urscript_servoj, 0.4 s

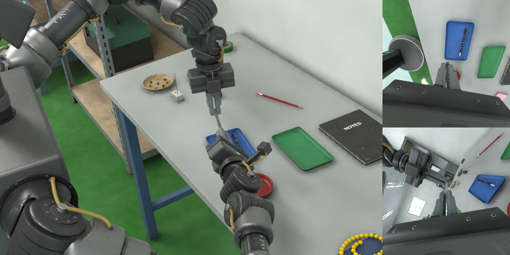R joints 55 23 -80 100 -2 0 108, 531 114 166, 26 97 0, 62 -16 -77, 5. L joints 116 23 -120 95 -69 21 -125, 558 213 176, 1 0 -100, 97 -26 0, 6. Torso joints 694. Camera 97 -921 977, 27 78 -57, 91 -40 -11
servoj([0.9566, 0.3978, -1.3882, 1.7519, -0.0278, 0.0005, 1.8822]) # right
rq_move(243) # right
servoj([2.0228, 0.4082, -2.0882, 1.6652, -1.2059, 0.3748, -2.1816]) # left
rq_move(242) # left
set_torso([0.694])

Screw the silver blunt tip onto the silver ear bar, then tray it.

servoj([0.8642, 0.3746, -1.2356, 1.7493, -0.1575, -0.0053, 2.6681]) # right
rq_move(220) # right
servoj([2.0217, 0.4069, -2.0893, 1.6655, -1.2061, 0.3728, -2.1814]) # left
rq_move(255) # left
set_torso([0.695])
